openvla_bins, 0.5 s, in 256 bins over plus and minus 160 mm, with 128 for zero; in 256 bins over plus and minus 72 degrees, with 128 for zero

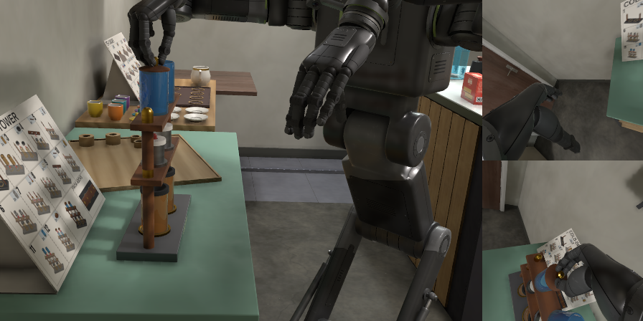R -167 -196 1019, -4 95 30, -73 18 -66, 10, tips 14 33 124, 24 58 125, 6 57 125, -10 43 56, -22 42 51. L 113 -58 774, -5 95 32, 69 -20 70, 96, tips 15 12 123, 21 -106 124, 4 -106 125, -13 -107 122, -28 -104 102. Base. Camera 528, 4 -95 -31

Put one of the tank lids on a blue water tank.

129 106 123 128 128 128 87 129 120 128 127 138 128 128 139 128 128 127 133 128 127 131 128 128 128 128 128 128 255 128 128 128 128 128 128 128 128 128 128 128 128 128 128 128 128 128 128
